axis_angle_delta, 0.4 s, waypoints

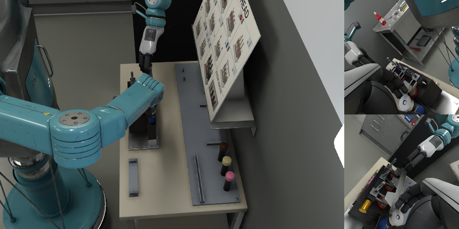R 468 -80 182, 0 0 -100, 23 97 0, 35, tips 15 22 124, 24 72 125, 6 72 125. L 469 123 181, 0 0 -100, 29 96 1, 36, tips 15 -21 124, 24 -72 126, 7 -72 125. Base. Camera 447 -846 1075, 7 64 -77, 100 -9 2

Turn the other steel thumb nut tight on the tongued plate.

right position: 0.0 0.0 0.0; rotation: 0.01 0.00 1.00 32.9; thumb: 0.0 0.0 0.0; index: 0.0 0.0 0.0; middle: 0.0 0.1 0.0
left position: 0.0 0.1 0.0; rotation: -0.01 0.00 1.00 32.6; gripper: 3.6; thumb: 0.0 0.0 0.0; index: 0.0 0.0 0.0; middle: 0.0 0.0 0.0
base: 0.0 0.0 0.0
